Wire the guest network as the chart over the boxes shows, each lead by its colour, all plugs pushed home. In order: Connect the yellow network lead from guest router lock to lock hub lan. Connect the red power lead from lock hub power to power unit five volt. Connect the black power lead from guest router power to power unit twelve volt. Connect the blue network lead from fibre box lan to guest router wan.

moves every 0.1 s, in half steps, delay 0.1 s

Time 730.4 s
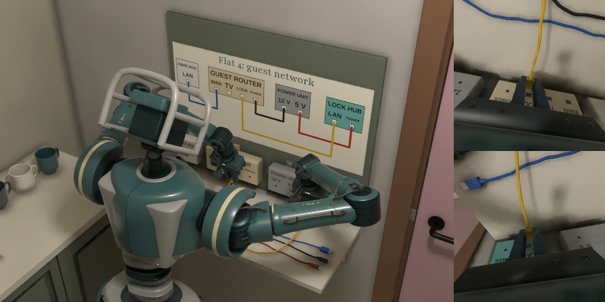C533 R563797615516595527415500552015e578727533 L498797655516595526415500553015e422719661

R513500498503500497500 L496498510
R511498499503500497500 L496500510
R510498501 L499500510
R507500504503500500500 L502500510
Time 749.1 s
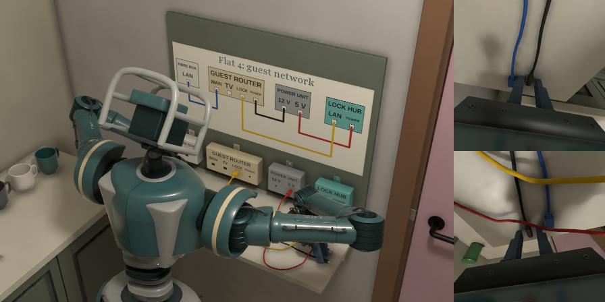C533 R565813573526595483554500584028e578735518 L432813659474595517446500416022e379730661

R500508500 L501506499
L500504500
hold
R500502500500500500473 L500504500500500500478
hold
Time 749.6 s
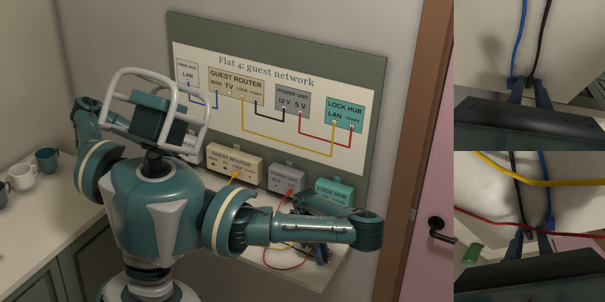C533 R565814573526595484554500584027e578735519 L432814659474595517446500416022e379731661

hold
hold
hold
hold
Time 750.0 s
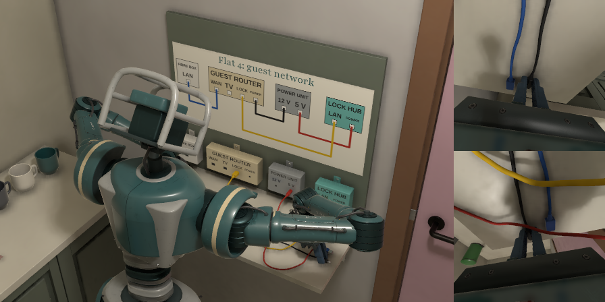C533 R565814573526595484554499584012e578735519 L432814658474595517446500416012e379731661

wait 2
R496480499499492501500 L503482497500508500500
R489458501499482501500e499482486 L507460490500518500500e496476496
R480444504500474500500 L516444479500526500500e501464499
R474442508500468500500 L526440472500530500500
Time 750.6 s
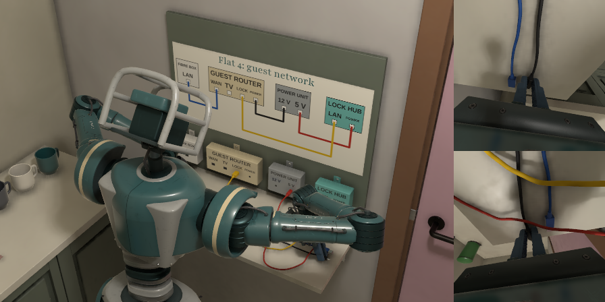C533 R563808574527595486546500589011e578732517 L433809657476595519439500421012e379727661

R468446514500464500500 L535446467500534500500
R463452517500464500500 L538454464499536501500
R461454519499462501500 L542456463499536501500
R463456517499462501500 L542456463500534500500
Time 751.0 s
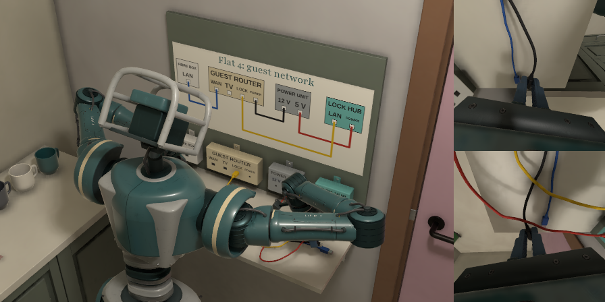C533 R556797576530595494520500598012e578729518 L441797649481595525420500440012e386721662

R463458520500462500500 L544458464500534500500
R460460523500462500500 L548460462499536499500
R459466528499462501500 L555468463499536499500e556470497
R458474532499464501500 L562476464500536500500
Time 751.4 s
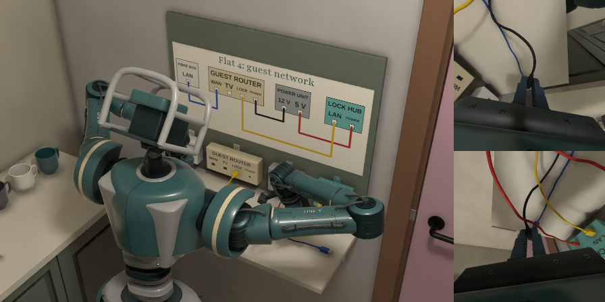C533 R548787581531595503491500600012e578724524 L451788641489595529407500463012e397715662

R455484538501464501500e494476551 L572484465500536500500
R453490543501462501500e494476554 L579490466500536500500
R451496548500462500500e493480561 L583496468500536500500
R454500550500462500500 L588500469499538499500
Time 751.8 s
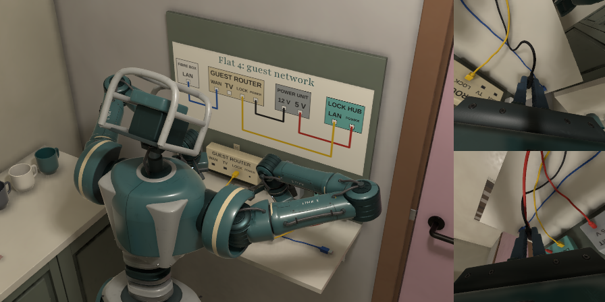C533 R538784590529595511463500593012e576719537 L467785633496595531400500490012e415712660

R463500553501462501500 L588504480499538499500
R472500558501462501500 L589510497500538500500
R486500563500462500500 L587516520500538500500
R500500565500462500500 L586522540500538497500
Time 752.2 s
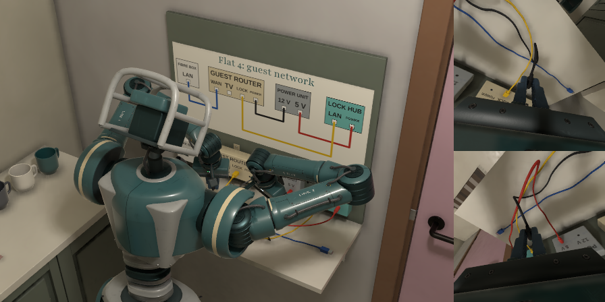C533 R530784602525595519438500578012e574719547 L487786631505595530402499519012e428715658

R512498567501464501500 L582528555500536497500
R519500566501468501500 L577530564500534500500
R521510554500474500500 L558530558501528499500e510520501
R519518542500480500500 L539530546500520497500
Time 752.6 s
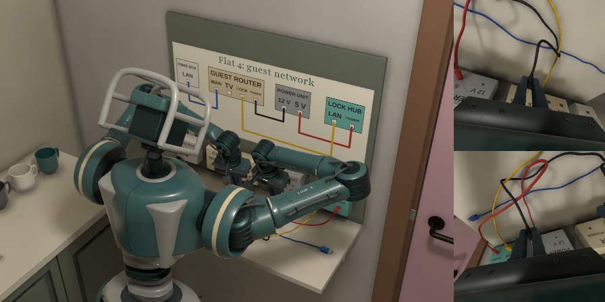C533 R532784614519595524421500562012e574720549 L503791641512595528409499542012e431720658

R514520529500488500500 L523526531501512499500
R511516518500492500500e499500504 L511518521500506500500
R508510510e500496500 L505512510500504500500
R502504504e499504504 L502506507
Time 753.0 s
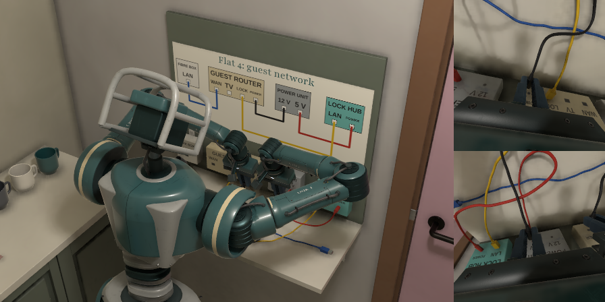C533 R536788622516595526415500552012e574721551 L509797649516595526414500551012e432724658

R500504503e500504503
hold
L500500500
hold
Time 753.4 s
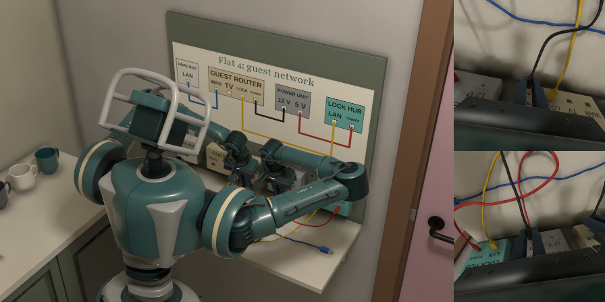C533 R536788622516595526415500552012e574722551 L509797649516595527415500552012e433724658

hold
L499500501
L497498506500502500500
L496498510
L496498510
L498498509
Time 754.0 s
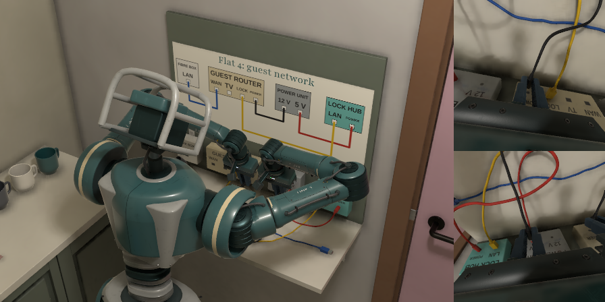C533 R536788622516595526415500552012e574722551 L509797650516595526415500553012e432724659

L502500507
L506500508
L506500508
L506500508
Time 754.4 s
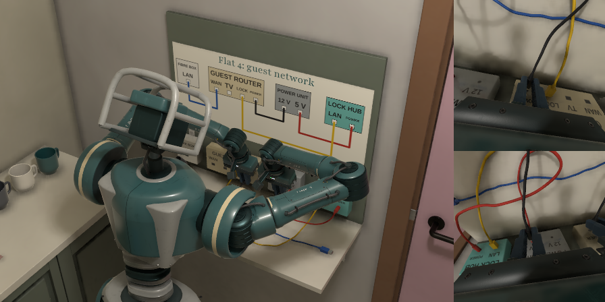C533 R536788622516595526415500552012e574722551 L509797653516595526415500553012e431724659

L505500507
L503500508
L508500510
L509500511
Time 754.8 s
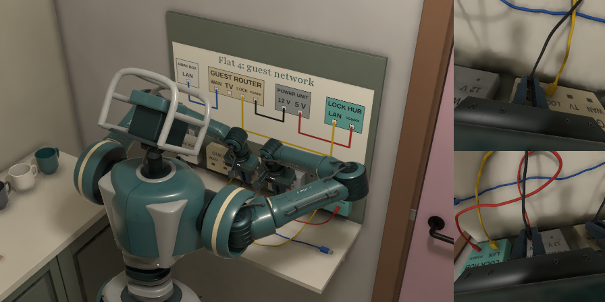C533 R536788622516595526415500552012e574722551 L510797654516595526415500553012e432725659

L509500514
L511500515
L512500516
L512500516
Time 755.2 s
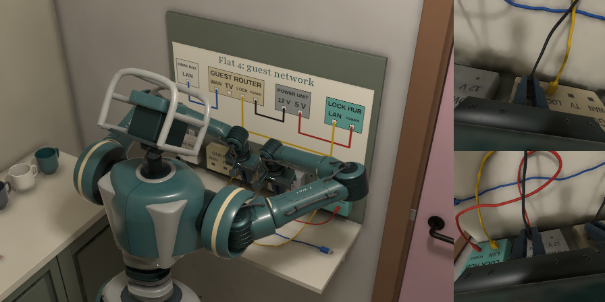C533 R536788622516595526415500552012e573722551 L510797654515596525415500553012e432725659

L509500514
L506500508
L504500504
L501500501
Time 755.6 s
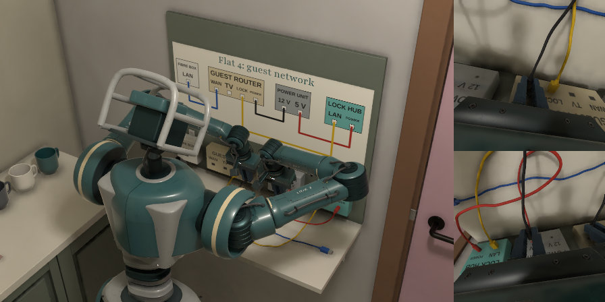C533 R536788622516595526415500552012e574722551 L511797655515595526415500552012e432725659

L500500497
L497500494
hold
hold
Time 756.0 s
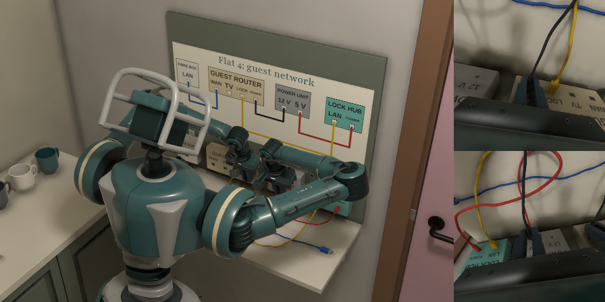C533 R536788622516595526415500552012e574722551 L511797655517595527415500552012e432725659

L499500499500500500500
hold
hold
hold
L500500500500500500500
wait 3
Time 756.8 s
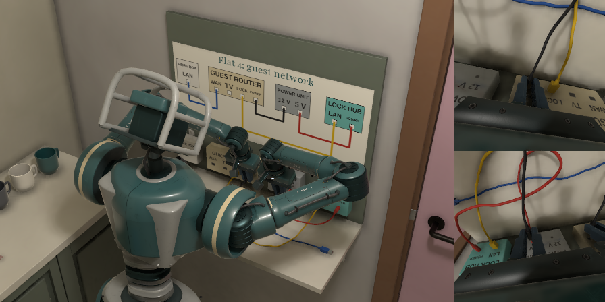C533 R536788622516595526415500552012e574722551 L511797655517595527415500552012e432725659

hold
L500500500500500500510
hold
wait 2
L495490493499496501500
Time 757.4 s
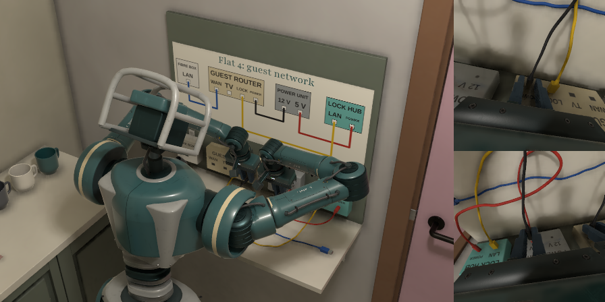C533 R536788622516595526415500552012e574722551 L511797655517595527415500552022e432725659

L488472484499488501500
R492502506 L476460479500480500500
R480504517 L461460484500472500500
R465508533501498499500 L446470497500466500508
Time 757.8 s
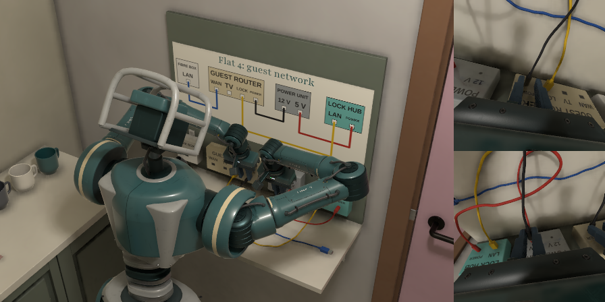C533 R535789623516595526415500552012e573722554 L507791652513595528410500543022e429720659

R451514545 L435484509500464500500
R454518548 L428492513499464501500
R471524544 L428494513499464501500
R489526533 L428494513500464500500
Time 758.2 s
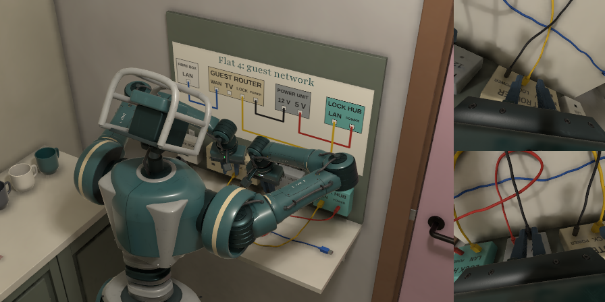C533 R527791631517595526414501552012e568723565 L494787653506595530402500520030e422718661

R502522521 L428494513500464500500
R506514511 L437496513500468500500
R503506506 L451496510499474501500
R502504504 L468498506499482501500
